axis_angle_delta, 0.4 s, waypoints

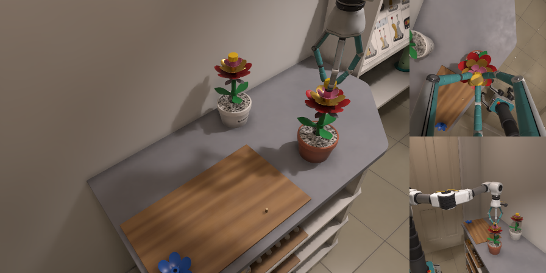R 633 -496 1063, 0 0 -100, -100 5 0, 26, tips 0 -20 198, 15 9 198, -17 10 198. Base. Camera 324 190 1593, 55 -43 -71, -68 -73 -8

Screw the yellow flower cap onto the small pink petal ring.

position: 0.0 0.0 -0.8; gripper: 1.1; thumb: 0.0 0.7 -0.2; index: -1.1 -0.6 -0.4; middle: 1.1 -0.6 -0.3
base: 0.0 0.0 0.0
